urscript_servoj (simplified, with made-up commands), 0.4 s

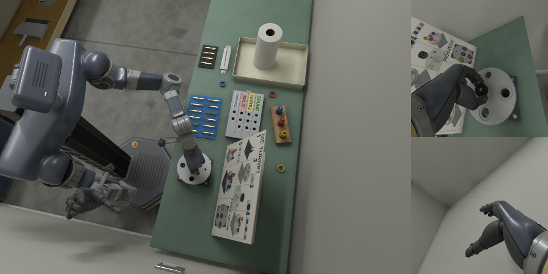R joints 8 29 12 141 1 -12 6, 350 -303 557, 82 -26 50, -52 -1 85, 96, tips 15 -12 123, 21 106 124, 4 106 125, -13 107 122, -28 104 102. L joints 14 61 -60 87 57 -78 -2, 500 -49 99, -1 1 -100, -50 86 1, 26, tips 17 -27 124, 24 -68 125, 6 -67 125, -10 -40 60, -21 -39 55. Torso joints 574. Base. Camera 680 -303 1271, -12 32 -94, 98 20 -6
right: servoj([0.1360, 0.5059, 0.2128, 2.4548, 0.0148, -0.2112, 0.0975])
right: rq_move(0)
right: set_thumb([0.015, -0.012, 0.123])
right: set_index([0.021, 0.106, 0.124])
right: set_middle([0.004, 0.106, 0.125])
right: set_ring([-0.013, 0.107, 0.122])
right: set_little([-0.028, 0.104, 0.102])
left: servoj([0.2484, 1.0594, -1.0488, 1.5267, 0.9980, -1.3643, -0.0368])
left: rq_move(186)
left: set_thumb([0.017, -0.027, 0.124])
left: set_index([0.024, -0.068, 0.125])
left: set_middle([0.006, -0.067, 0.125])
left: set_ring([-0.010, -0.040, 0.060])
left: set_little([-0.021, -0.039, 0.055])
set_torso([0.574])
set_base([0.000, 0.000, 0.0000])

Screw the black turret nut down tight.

left: servoj([0.1007, 1.1987, -0.9607, 1.0540, 1.5110, -1.5886, -1.0966])
left: rq_move(224)
left: set_thumb([0.015, -0.038, 0.121])
left: set_index([0.023, -0.062, 0.124])
left: set_middle([0.006, -0.062, 0.123])
left: set_ring([-0.010, -0.041, 0.057])
left: set_little([-0.021, -0.040, 0.052])
set_base([0.000, 0.000, 0.0001])
